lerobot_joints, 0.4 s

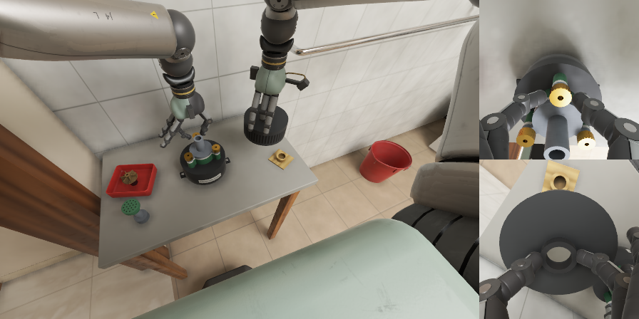R joints 132 38 -127 101 -76 30 8, 535 -259 188, 0 0 -100, -75 66 0, 34, tips 0 -27 144, 23 79 145, 0 25 146, -23 79 145. L joints 121 -6 -127 74 -60 41 -97, 581 -35 130, -1 0 -100, 5 -100 0, 28, tips 0 24 145, 23 -101 130, 0 -22 146, -23 -102 130. Torso joints 638. Base. Camera 125 -26 557, 57 -20 -79, -33 -94 0
{"right_j1.pos": 132.3, "right_j2.pos": 37.7, "right_j3.pos": -126.8, "right_j4.pos": 101.0, "right_j5.pos": -75.9, "right_j6.pos": 30.0, "right_j7.pos": 7.7, "right_grip.pos": 27, "right_thumb_x.pos": 0.0, "right_thumb_y.pos": -27.1, "right_thumb_z.pos": 144.3, "right_index_x.pos": 23.0, "right_index_y.pos": 79.5, "right_index_z.pos": 144.7, "right_middle_x.pos": 0.0, "right_middle_y.pos": 25.0, "right_middle_z.pos": 146.0, "right_ring_x.pos": -23.0, "right_ring_y.pos": 78.7, "right_ring_z.pos": 144.6, "left_j1.pos": 120.7, "left_j2.pos": -5.7, "left_j3.pos": -126.6, "left_j4.pos": 73.5, "left_j5.pos": -59.7, "left_j6.pos": 40.5, "left_j7.pos": -97.0, "left_grip.pos": 22, "left_thumb_x.pos": 0.0, "left_thumb_y.pos": 24.2, "left_thumb_z.pos": 144.9, "left_index_x.pos": 23.0, "left_index_y.pos": -101.4, "left_index_z.pos": 130.3, "left_middle_x.pos": 0.0, "left_middle_y.pos": -21.6, "left_middle_z.pos": 146.3, "left_ring_x.pos": -23.0, "left_ring_y.pos": -101.5, "left_ring_z.pos": 130.2, "t1.pos": 638.3, "forward.pos": 0.0, "left.pos": 0.0, "turn_left.pos": 0.0}

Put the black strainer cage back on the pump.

{"right_j1.pos": 132.3, "right_j2.pos": 37.6, "right_j3.pos": -126.8, "right_j4.pos": 100.9, "right_j5.pos": -75.9, "right_j6.pos": 30.0, "right_j7.pos": 7.7, "right_grip.pos": 15, "right_thumb_x.pos": 0.0, "right_thumb_y.pos": -8.7, "right_thumb_z.pos": 138.5, "right_index_x.pos": 23.0, "right_index_y.pos": 79.1, "right_index_z.pos": 144.9, "right_middle_x.pos": 0.0, "right_middle_y.pos": -1.8, "right_middle_z.pos": 136.0, "right_ring_x.pos": -23.0, "right_ring_y.pos": 78.5, "right_ring_z.pos": 144.7, "left_j1.pos": 120.7, "left_j2.pos": -5.7, "left_j3.pos": -126.5, "left_j4.pos": 73.6, "left_j5.pos": -59.7, "left_j6.pos": 40.6, "left_j7.pos": -97.0, "left_grip.pos": 23, "left_thumb_x.pos": 0.0, "left_thumb_y.pos": 24.4, "left_thumb_z.pos": 145.6, "left_index_x.pos": 23.0, "left_index_y.pos": -103.2, "left_index_z.pos": 128.5, "left_middle_x.pos": 0.0, "left_middle_y.pos": -21.9, "left_middle_z.pos": 146.2, "left_ring_x.pos": -23.0, "left_ring_y.pos": -103.4, "left_ring_z.pos": 128.4, "t1.pos": 638.3, "forward.pos": 0.0, "left.pos": 0.1, "turn_left.pos": 0.0}
